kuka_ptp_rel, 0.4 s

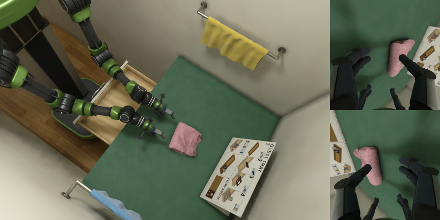R joints -23 18 82 145 27 35, 729 3 875, 61 8 -79, -78 -11 -62, 62, tips 0 -40 145, 12 39 146, -12 39 146. L joints -14 11 92 137 33 42, 712 136 876, 61 9 -79, 78 10 62, 63, tips 0 40 145, 12 -40 147, -12 -40 147. Torso joints 588. Base. Camera 831 -288 2170, -11 32 -94, 84 54 9

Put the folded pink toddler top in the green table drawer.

R: PTP_REL {A1 1.47, A2 4.53, A3 -8.63, A4 -0.21, A5 -4.74, A6 0.60}
R: GRIP(62.4)
R: SET_thumb({thumb_x 0.0, thumb_y -1.4, thumb_z 0.0})
R: SET_index({index_x 0.0, index_y 0.7, index_z 0.5})
R: SET_middle({middle_x 0.0, middle_y 0.6, middle_z 0.5})
L: PTP_REL {A1 -0.11, A2 4.61, A3 -8.19, A4 -4.89, A5 -1.61, A6 6.22}
L: GRIP(62.7)
L: SET_thumb({thumb_x 0.0, thumb_y 1.4, thumb_z 0.0})
L: SET_index({index_x 0.0, index_y -1.1, index_z -0.6})
L: SET_middle({middle_x 0.0, middle_y -0.9, middle_z -0.6})
